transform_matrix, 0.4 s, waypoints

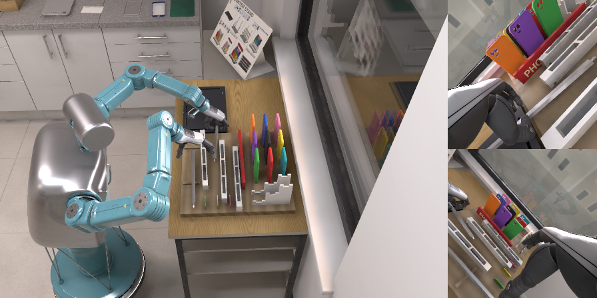R 539 -73 274, 0 0 -100, 100 0 0, 96, tips 15 -12 123, 21 106 124, 4 106 125. L 676 252 48, 0 0 -100, -98 22 0, 12, tips 17 -28 107, 17 -66 108, 6 -44 74. Base. Camera 460 -1119 1466, 12 66 -75, 98 -18 0
right matrix: 0.000 1.000 0.000 0.539 1.000 0.000 0.000 -0.073 0.000 0.000 -1.000 0.274; gripper: 0.096; thumb: 0.015 -0.012 0.123; index: 0.021 0.106 0.124; middle: 0.004 0.106 0.125
left matrix: -0.218 -0.976 -0.002 0.676 -0.976 0.218 -0.001 0.252 0.001 0.002 -1.000 0.048; gripper: 0.012; thumb: 0.017 -0.028 0.107; index: 0.017 -0.066 0.108; middle: 0.006 -0.044 0.074
base: 0.000 0.000 0.000

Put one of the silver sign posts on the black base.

left matrix: -0.227 -0.974 -0.001 0.672 -0.974 0.227 -0.001 0.238 0.001 0.001 -1.000 0.045; thumb: 0.017 -0.027 0.107; index: 0.017 -0.067 0.108; middle: 0.007 -0.044 0.074
